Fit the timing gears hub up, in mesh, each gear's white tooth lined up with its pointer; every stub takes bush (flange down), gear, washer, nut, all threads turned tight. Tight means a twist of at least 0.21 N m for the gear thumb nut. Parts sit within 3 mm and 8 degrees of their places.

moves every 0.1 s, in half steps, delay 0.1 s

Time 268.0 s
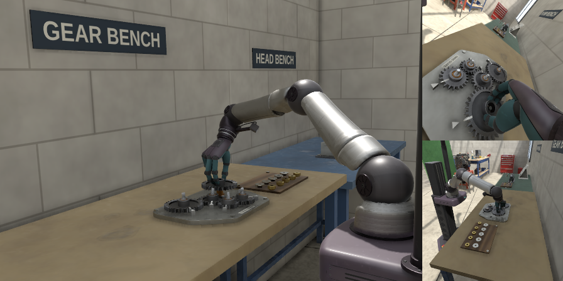C508 R503581592499600499434499424027t515525624i524567626m506567625r490543556l478541551e564513542

hold
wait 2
R502500498
R502502498
R502508498
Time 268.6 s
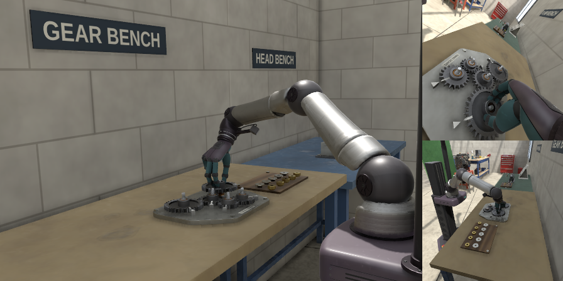C508 R503583592499600499434499425027t515525624i524567626m506567625r490543556l478541551e564513543

R502514498
R502520498
R502522498
R502520498
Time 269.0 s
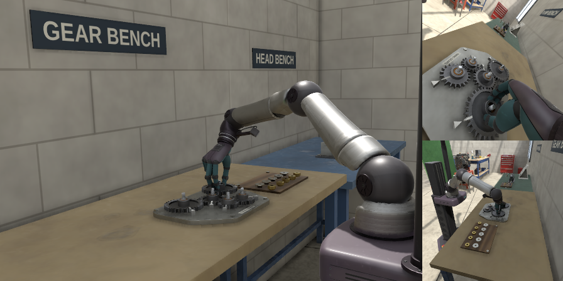C508 R503585592499600499434499424027t515525624i524567626m506567625r490543556l478541551e564514543

hold
hold
Rt502532488
hold
hold
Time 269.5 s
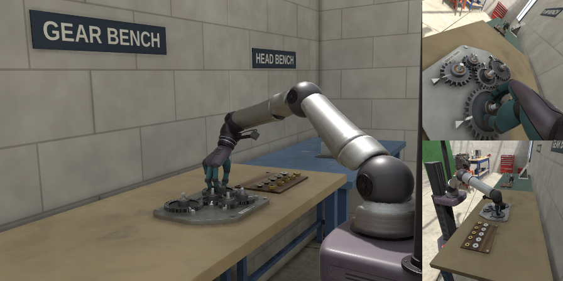C508 R503587592499600499434499425027t515525624i524567625m506567625r490543556l478541551e564514543

R500500498t501517495i498491497m500492497
R500496498t501500500i500500501m500499500
R500480498t500498500i500502500m500502500
R502460500t500497500i500504500m500504500
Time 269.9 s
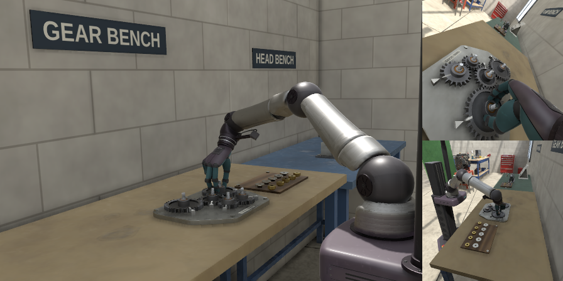C508 R503587592499600499434499425030t515523624i524569626m506568626r490543556l478541551e564515543

R502438500500504500500t500492499i500508499m500509499r500499502l500499502
R506426501500512500500t500493500i500508500m500507500r500500504l500499504
R524436511500528500500t500497500i500504500r500499504l500499503
R541454525500546500500i499500500m501500500r500497504l501498503
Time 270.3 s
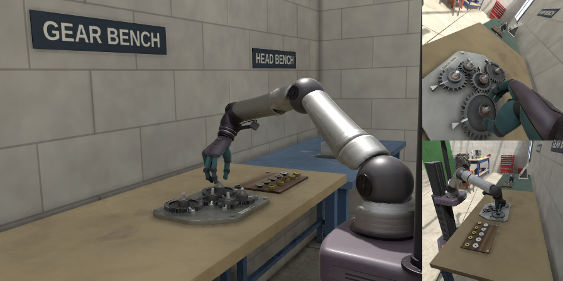C508 R504577592499600499432499427045t515516624i524577626m506576625r490543559l478540554e564512542

R561482539500560498500r500498504l501498503
R572500546500570498500r500499505l501499503
R576514549500574500500r500501503
R578518549502576500500r500500502l500500501
